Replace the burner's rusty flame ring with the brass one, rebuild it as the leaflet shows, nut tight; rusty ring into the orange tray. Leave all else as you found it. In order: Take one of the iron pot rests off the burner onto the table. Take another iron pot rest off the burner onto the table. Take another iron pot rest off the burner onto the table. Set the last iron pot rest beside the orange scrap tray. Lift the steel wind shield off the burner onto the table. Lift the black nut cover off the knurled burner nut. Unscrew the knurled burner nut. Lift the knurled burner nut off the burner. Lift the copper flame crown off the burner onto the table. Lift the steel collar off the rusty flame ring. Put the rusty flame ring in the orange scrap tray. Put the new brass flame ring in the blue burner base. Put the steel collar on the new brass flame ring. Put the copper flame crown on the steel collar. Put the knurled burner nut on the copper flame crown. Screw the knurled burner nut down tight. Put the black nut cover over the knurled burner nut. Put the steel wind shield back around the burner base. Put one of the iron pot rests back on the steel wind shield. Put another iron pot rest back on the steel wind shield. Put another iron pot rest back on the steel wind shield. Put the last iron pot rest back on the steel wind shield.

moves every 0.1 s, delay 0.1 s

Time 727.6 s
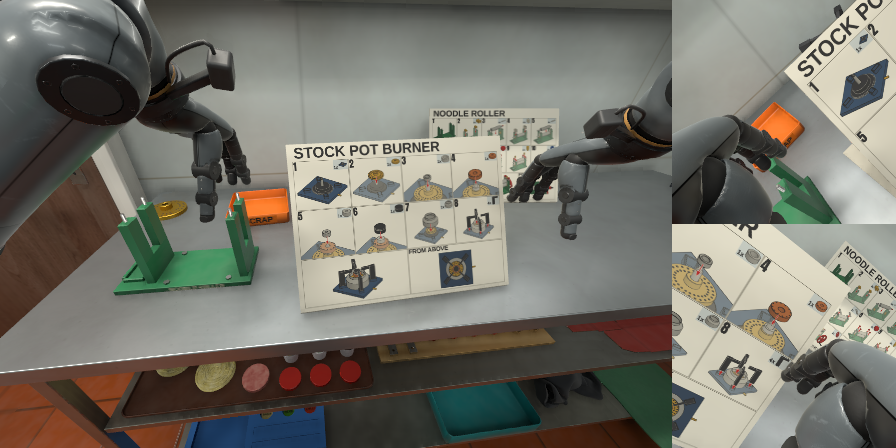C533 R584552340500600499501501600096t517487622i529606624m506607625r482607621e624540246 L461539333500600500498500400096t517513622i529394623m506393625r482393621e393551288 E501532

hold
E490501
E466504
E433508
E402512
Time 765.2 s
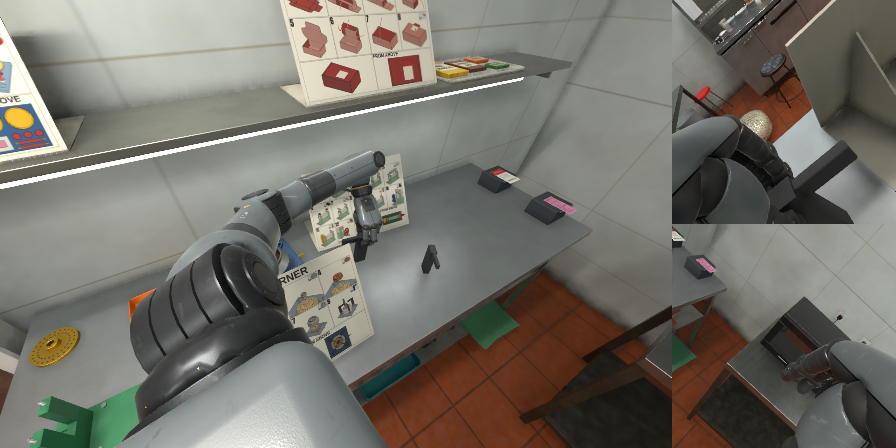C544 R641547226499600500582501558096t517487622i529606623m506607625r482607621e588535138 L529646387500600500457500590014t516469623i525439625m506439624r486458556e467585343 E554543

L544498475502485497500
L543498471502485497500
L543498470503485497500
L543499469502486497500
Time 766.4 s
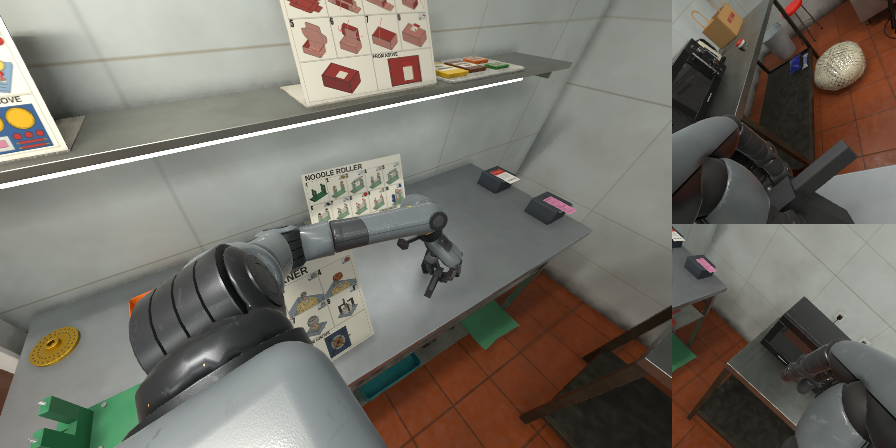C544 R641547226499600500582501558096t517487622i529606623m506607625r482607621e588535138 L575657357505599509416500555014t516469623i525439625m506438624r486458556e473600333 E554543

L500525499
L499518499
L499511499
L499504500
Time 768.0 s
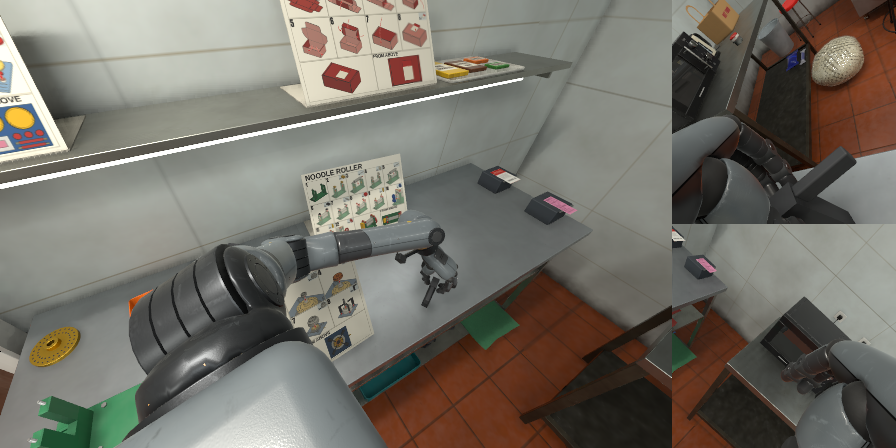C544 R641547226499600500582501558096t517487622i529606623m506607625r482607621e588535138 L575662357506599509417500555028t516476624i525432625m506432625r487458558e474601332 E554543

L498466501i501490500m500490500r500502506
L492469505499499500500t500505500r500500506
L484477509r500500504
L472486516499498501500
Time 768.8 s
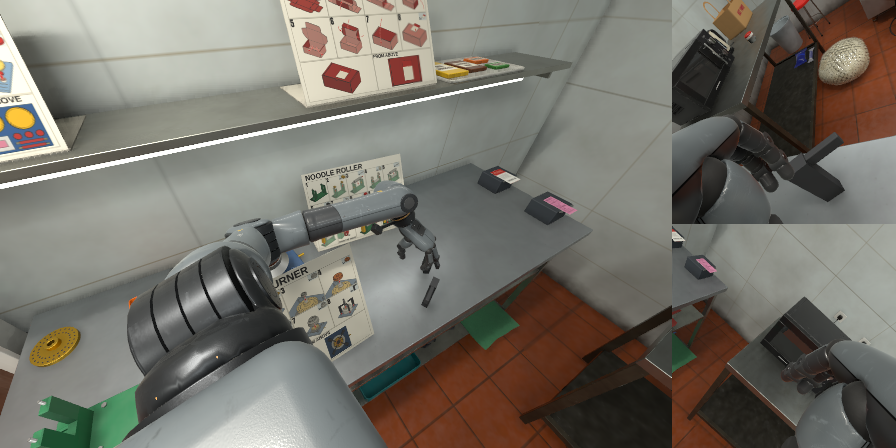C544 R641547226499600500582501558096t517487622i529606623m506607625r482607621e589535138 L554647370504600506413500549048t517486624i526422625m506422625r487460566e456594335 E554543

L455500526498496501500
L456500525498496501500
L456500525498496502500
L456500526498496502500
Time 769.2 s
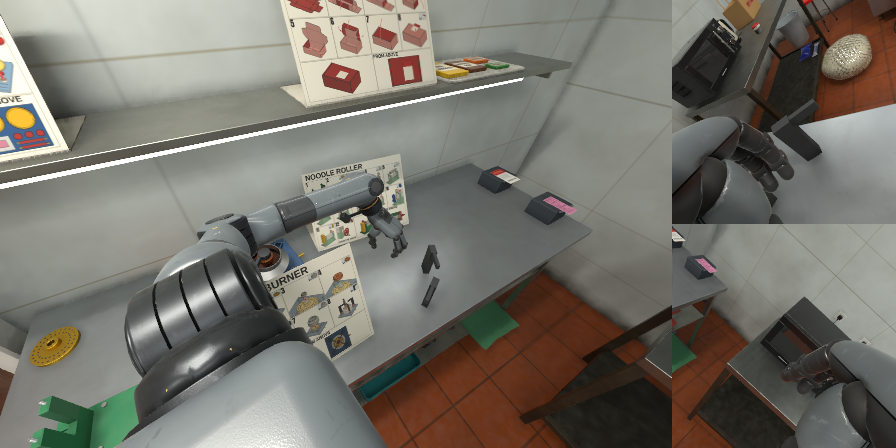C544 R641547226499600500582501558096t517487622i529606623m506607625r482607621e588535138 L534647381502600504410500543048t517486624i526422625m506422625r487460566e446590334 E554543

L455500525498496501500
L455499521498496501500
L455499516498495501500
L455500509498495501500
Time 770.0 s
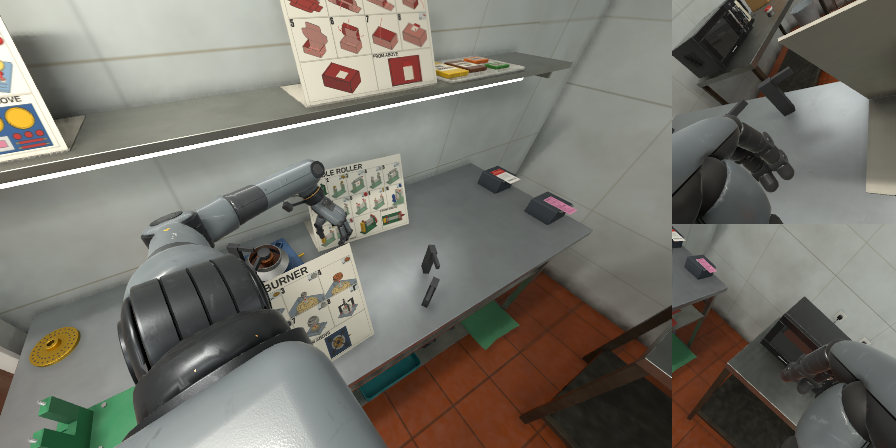C544 R641547226499600500582501558096t517487622i529606623m506607625r482607621e589535138 L493647389500600498405501531048t517486624i526422625m506422625r487460566e427583326 E554543

L454499480498496501500
L454500479498496501500
L454501479497496501500
L454500479497496501500e478492472
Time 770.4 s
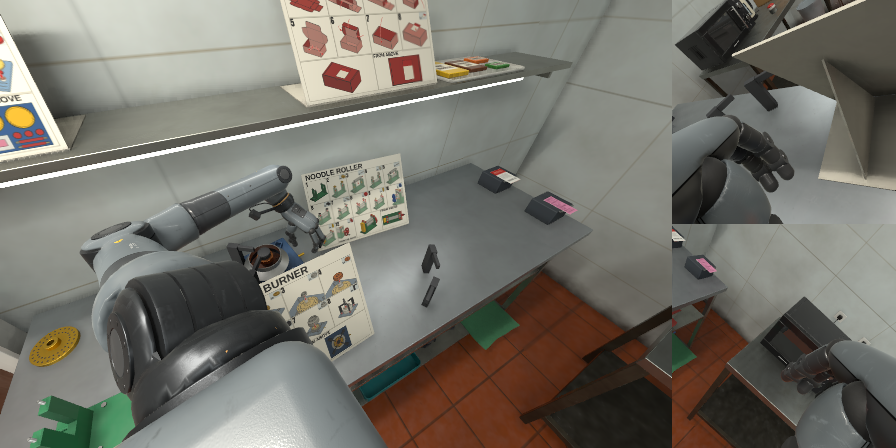C544 R641547226499600500582501558096t517487622i529606623m506607625r482607621e589535138 L473647380499600496403500524048t517486624i526422625m506422625r487460566e414580314 E554543

L453500479498496501500e479491471
L453500479498496501500e482494471
L454500479497496500500e485494473
L456500479497496500500e487493475
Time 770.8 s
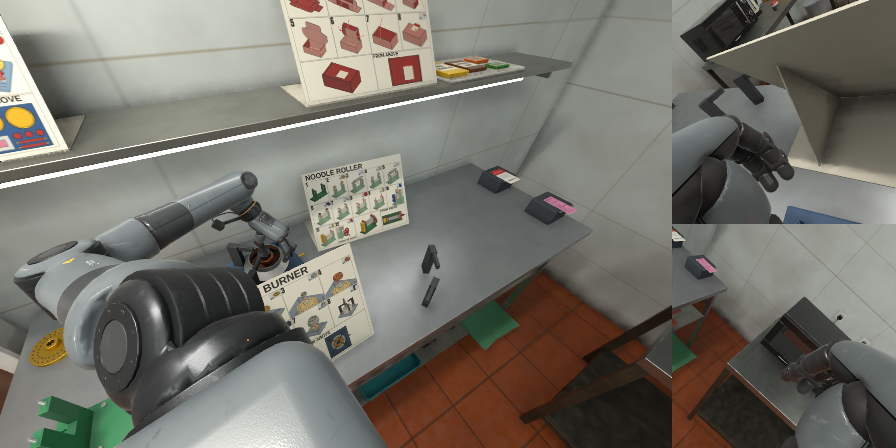C544 R641547226499600500582501558096t517487622i529606623m506607625r482607621e589535138 L449647370499600492401501517048t517486624i526422625m506422625r487460566e405577300 E554543

L459501482498497501500e491500475
L472505488498498501500e498511482
L486509494e502511491
L495507498
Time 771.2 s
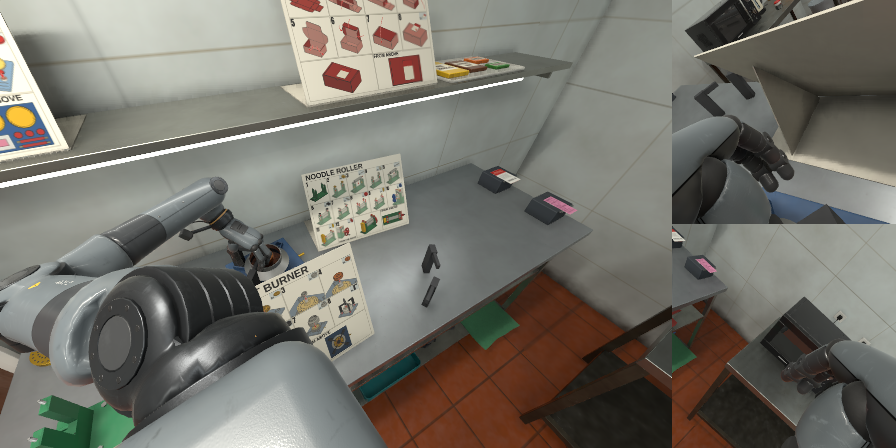C544 R641547226499600500582501558096t517487622i529606623m506607625r482607621e589535139 L439649365499600491401501514048t517486624i526422625m506422625r487460566e404579293 E554543

hold
hold
hold
L499504500500499500500t500497500i500503500m500503500
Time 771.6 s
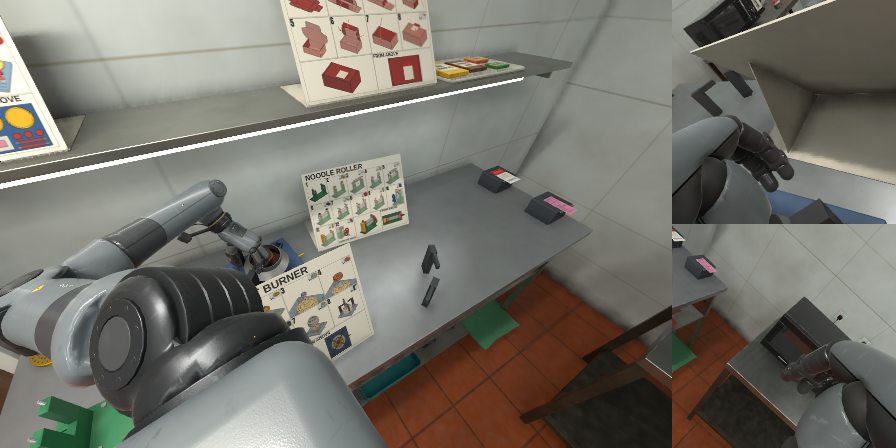C544 R641547226499600500582501558096t517487622i529606623m506607625r482607621e589535138 L439650365499600490401500514048t517486624i526422625m506422625r487460566e403579293 E554543

L499510501t500495500i500505500m500505500
L499515501t500495500m500505500
L499519500t500495500i500505500m500505500
L499519499t500496500i500505500m500505500
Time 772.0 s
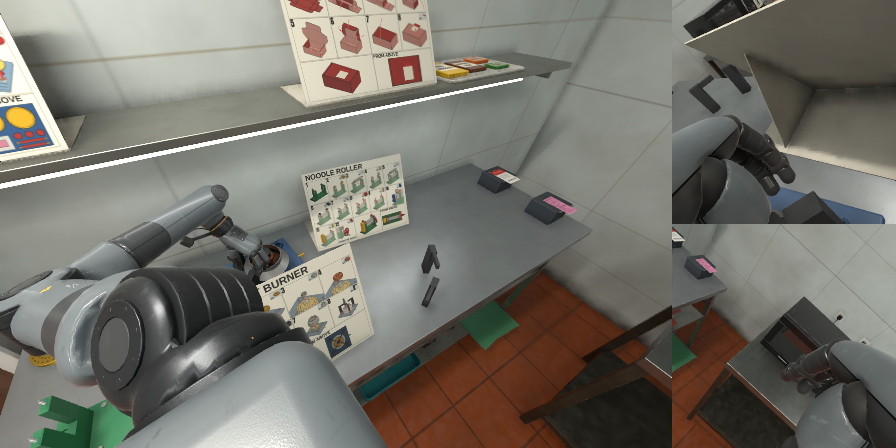C544 R641547226499600500582501558096t517487622i529606623m506607625r482607621e589535138 L438656365499599490401500514038t517481624i526427625m506427625r487460566e405582293 E554543

L499517498t500496500i499505500m500505500
L499512498t500496500i499505500m500505500
L500507499t500496500i499505500m500505500
Lt500496500i499505500m500505500
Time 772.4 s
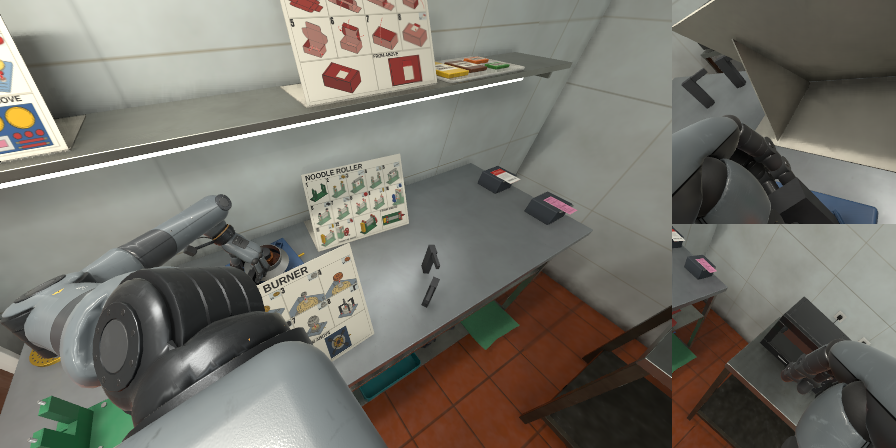C544 R641547226499600500582501558096t517487622i529606623m506607625r482607621e589535138 L438662364499599490401500514027t517476624i525433625m506433625r487460566e406584294 E554543

L500501500t500495500i499506500m500506500
Lt500495500i499506500m500506500
Lt500495500i499506500m500506500
Lt500499500i500502500m500501500
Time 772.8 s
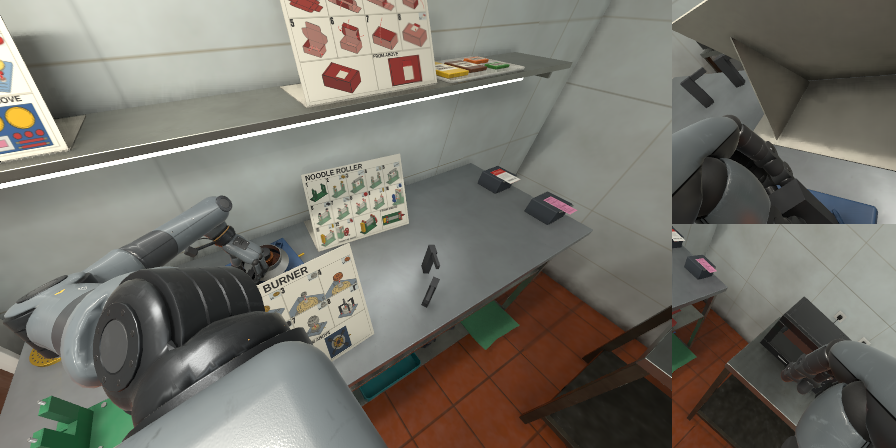C544 R641547226499600500582501558096t517487622i529606623m506607625r482607621e589535138 L438662364499600490401500514017t517473624i525439625m506439625r487460566e406585294 E554543

Lt501486496i499506498m500506497r500500499
Lt503473490i499512495m500512494r500500497
L500500500t504464484i499518492m500517491
L500498500r500500497
L500489500t505466485i498519492m500518491r500500497
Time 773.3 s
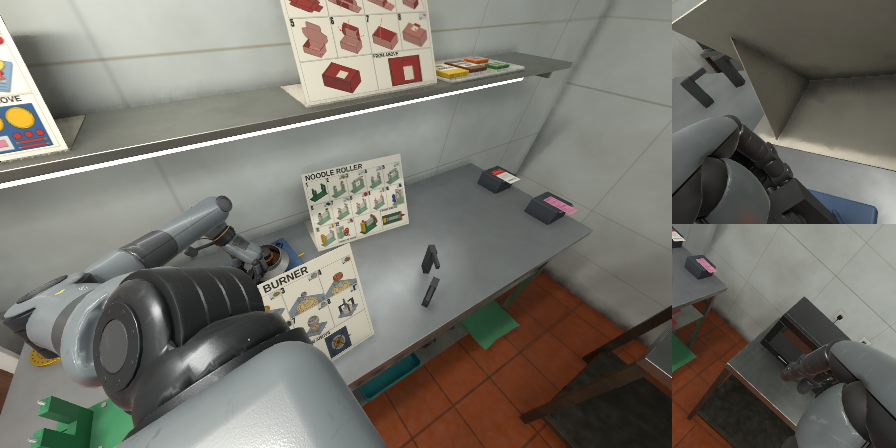C544 R641547226499600500582501558096t517487622i529606623m506607625r482607621e589535138 L438662364499599490401500514014t516470623i525440625m506439625r487460563e406584293 E554543

L500478500
L501469499r500500497
L502462499
L507464502r500500497e497495496
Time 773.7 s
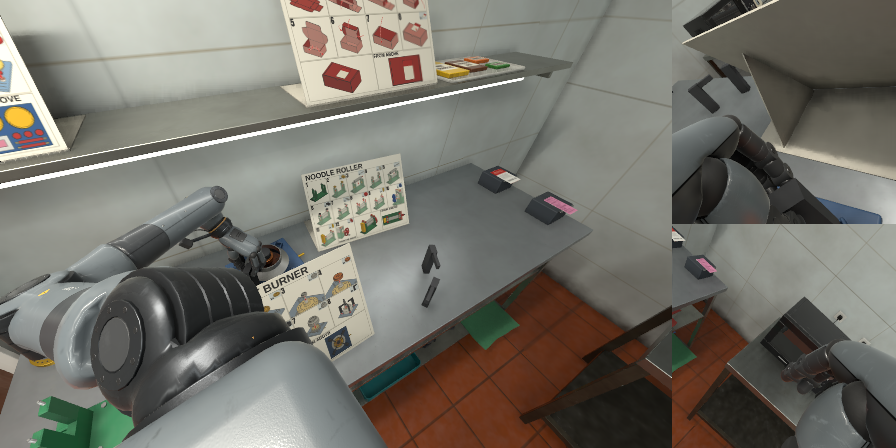C544 R641547226499600500582501558096t517487622i529606623m506607625r482607621e589535138 L438650364499600490401500514014t516470623i525440625m506439625r487460560e404580291 E554543

L512470504e501502500
L522479508501501500500
L533486513502502500500r500499499
L541493516502503500500
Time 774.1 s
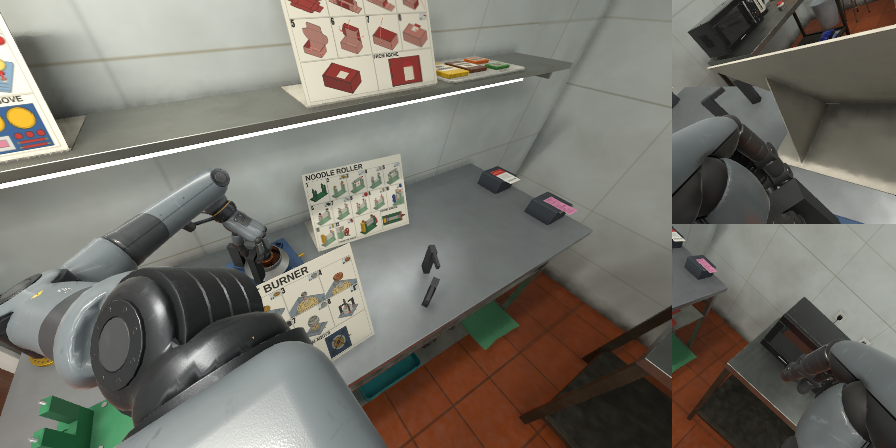C544 R641547226499600500582501558096t517487622i529606623m506607625r482607621e589535138 L448640368499600492401500515014t516470623i525440625m506439625r487460558e405581294 E554543

L546497518503503500500
L549498519503502499500r500499499
L549498518503502499500e515504529
L548499518503503499500e516502529
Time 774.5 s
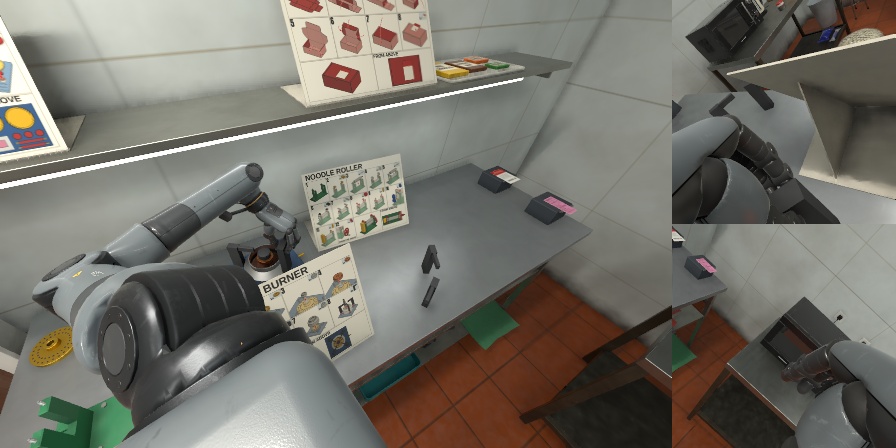C544 R641547226499600500582501558096t517487622i529606623m506607625r482607621e589535138 L468640376499600495402500519014t516470623i525440625m506439625r487458557e411583306 E554543

L548499518503503499500e519503529
L548498517503502499500e521503527
L549498515503502499500
L550499512502502499500
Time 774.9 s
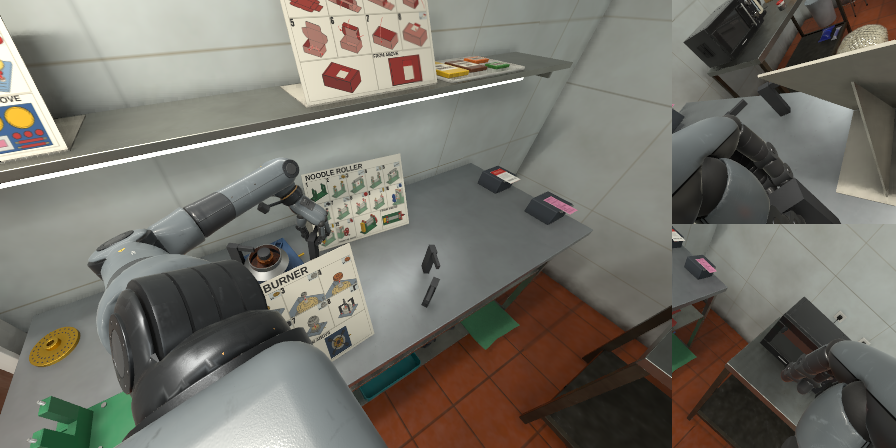C544 R641547226499600500582501558096t517487622i529606623m506607625r482607621e589535138 L493640384499600499403500524014t516470623i525440625m506439625r487458557e420584318 E554543

L551499509500503500500
L551498507499503500500
L552498505499502500500
L552499503498502500500
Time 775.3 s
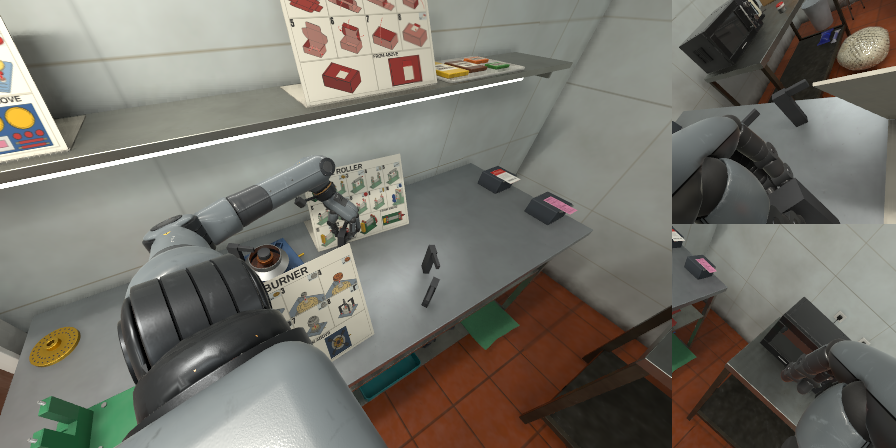C544 R641547226499600500582501558096t517487622i529606623m506607625r482607621e588535138 L516640387498600497404499528014t516470623i525440625m506439625r487458557e434587330 E554543

L552499502498502500500
L552499502498502500500
L552499502498503500500
L551499502498503500500
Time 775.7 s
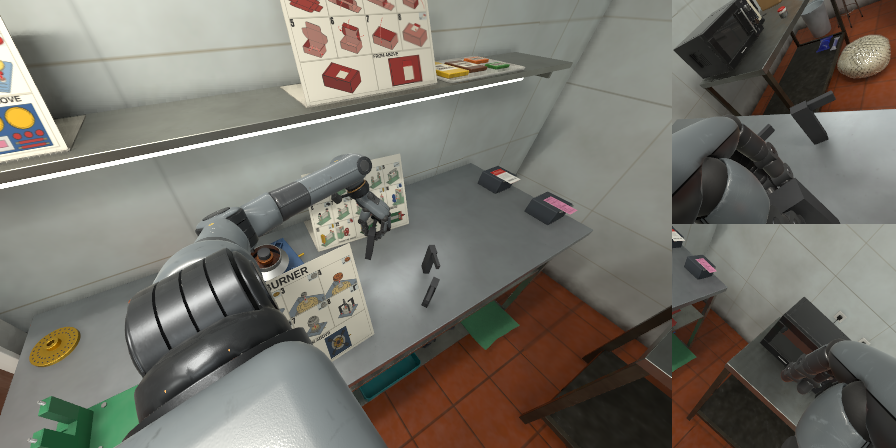C544 R641547226499600500582501558096t517487622i529606623m506607625r482607621e589535138 L536640387497600493405499531014t516470623i525440625m506439625r487458557e454589338 E554543

L548502502499502500500
L538508501499502500500
L527514500
L515520500
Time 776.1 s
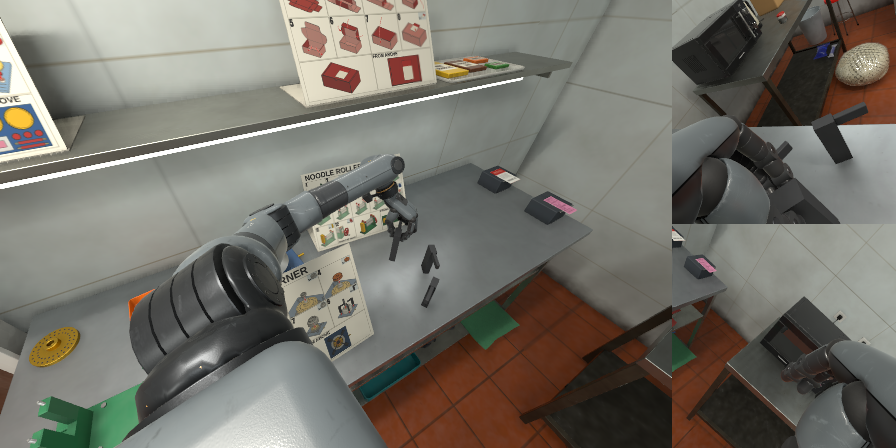C544 R641547226499600500582501558096t517487622i529606623m506607625r482607621e588535138 L553644388496599491406499534014t516470623i525440625m506439625r487458557e471590340 E554543

L507525500
L502530500
L500531500
L500528499
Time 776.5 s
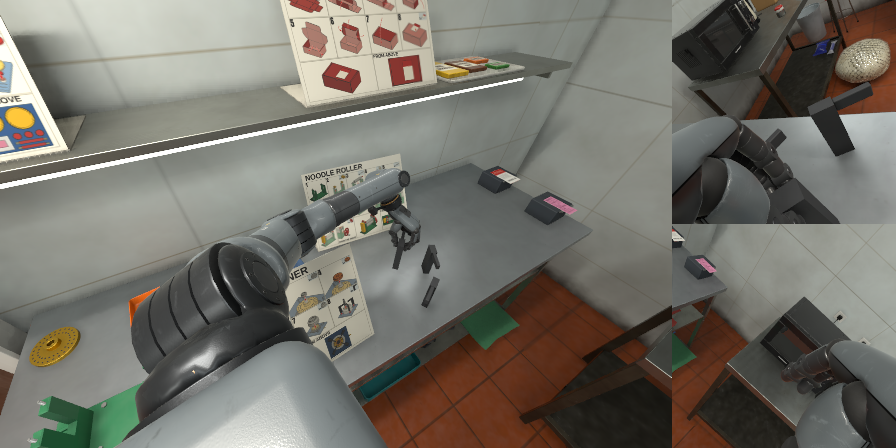C544 R641547226499600500582501558096t517487622i529606623m506607625r482607621e589535138 L555659388496600491406500534014t516470623i525440625m506439625r487458557e478593338 E554543

L500523499
L499516500500500500500
L499510499
hold
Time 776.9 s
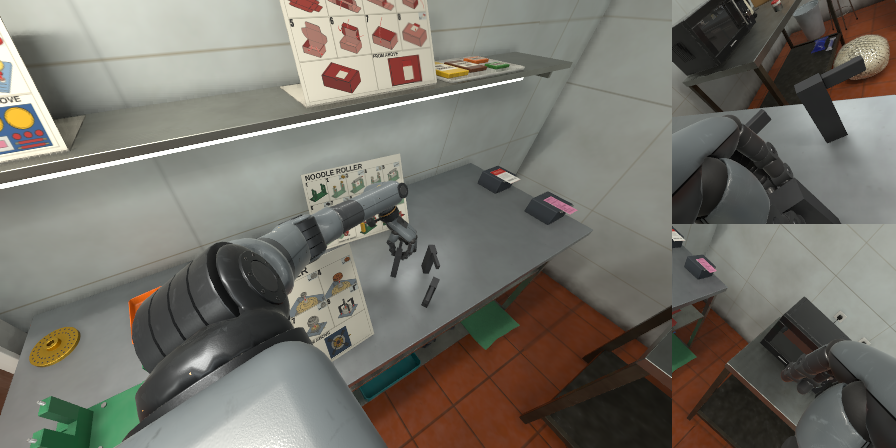C544 R641547226499600500582501558096t517487622i529606623m506607625r482607621e588535138 L555665388496600491406500534014t517470623i525440625m506439625r487458557e482594337 E554543

L499502499
hold
hold
Lt504474490i499515494m500514493r500499500
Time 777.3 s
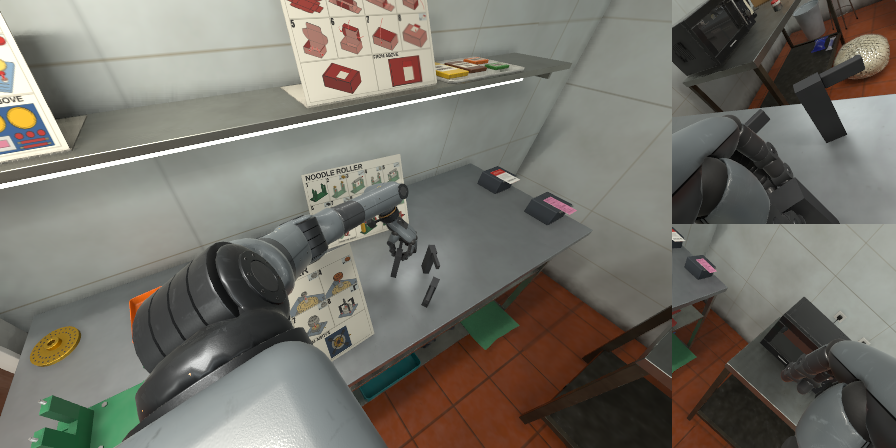C544 R641547226499600500582501558096t517487622i529606623m506607625r482607621e589535138 L555665388496600491406500534014t517470623i525440625m506439625r487458557e482594337 E554543

Lt501491498i500505499m500505498r500499500
Lt500501500i500499500m500499500r500501500
Lt500501500r500501500
L499501501t500501500i500498500m500498500
L500499501t500501500i500498500m500498500
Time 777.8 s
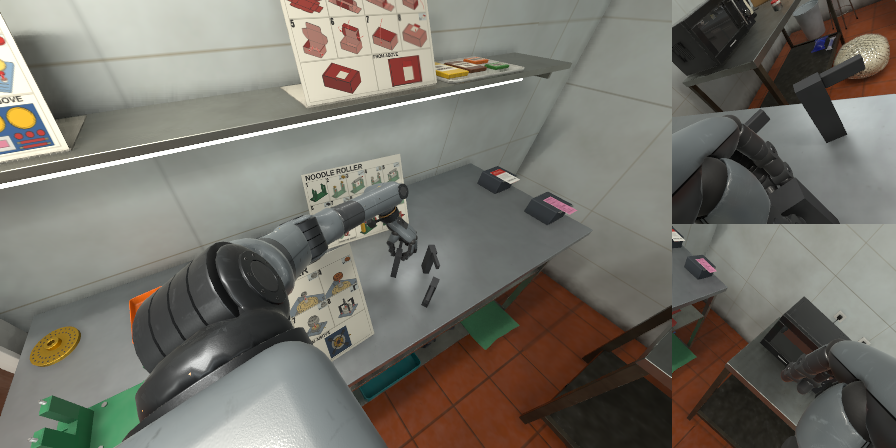C544 R641547226499600500582501558096t517487622i529606623m506607625r482607621e589535138 L555665388496600491406500534019t517472624i525437625m506437625r487458557e482594337 E554543

L500490500t500505500i501494500m500494500r500500502
L500480500t500511499i501489499m500489499r500501505
L498471500t500513500i501485500m500485500r500502506
L495467500500499500500t500509500i501489500m500489500r500501506
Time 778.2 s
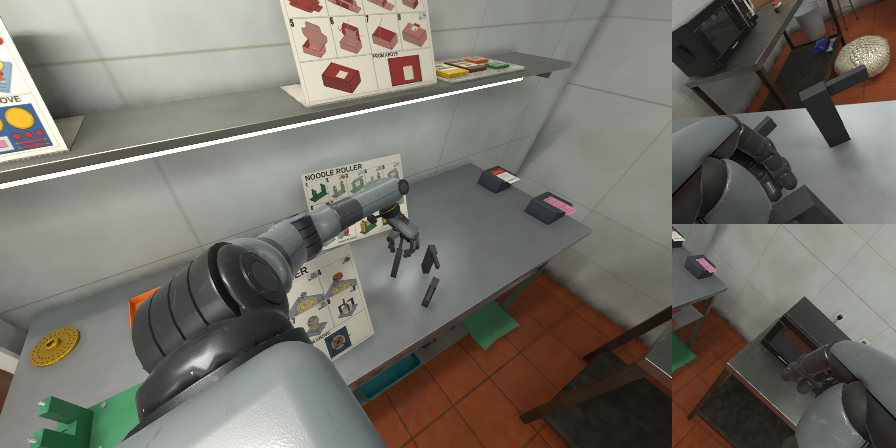C544 R641547226499600500582501558096t517487622i529606623m506607625r482607621e588535138 L555658388496600491406500534037t517481623i526427625m506427624r487459561e478594338 E554543

L484474500501494500500r500500505
L471484500501489501500t500501500e454499498
L458493501502485501500r500500502
L451497501502482501500r500500501
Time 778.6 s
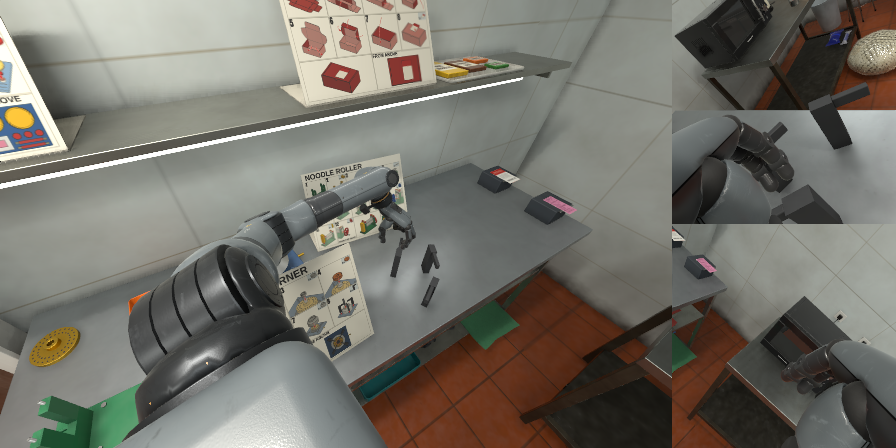C544 R641547226499600500582501558096t517487622i529606623m506607625r482607621e588535138 L543649389496600493402498519048t517485623i526421625m506421625r487460566e459593337 E554543

L448499500502481501500
L448499500503481502500
L449499500503481502500
L449500500502481502500
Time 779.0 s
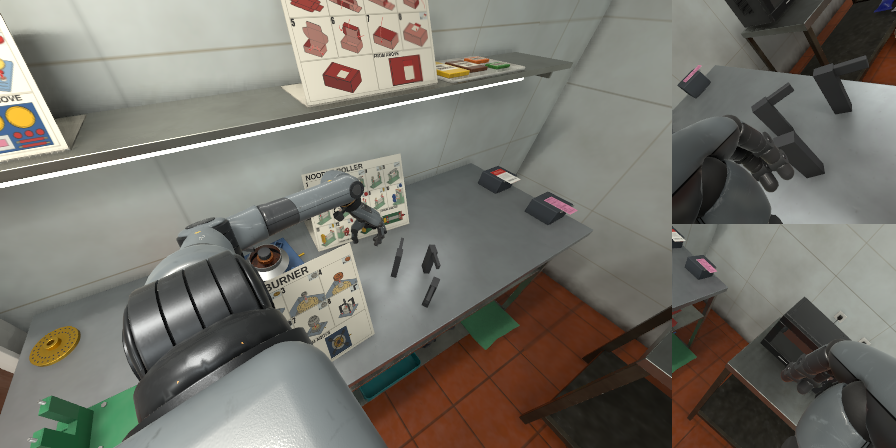C544 R641547226499600500582501558096t517487622i529606623m506607625r482607621e589535138 L520649389496600496401496489048t517485623i526421625m506421625r487460566e436590329 E554543

L449500501502481502500
L449500501503482502500
L449500501503482502500
L448500501502481502500
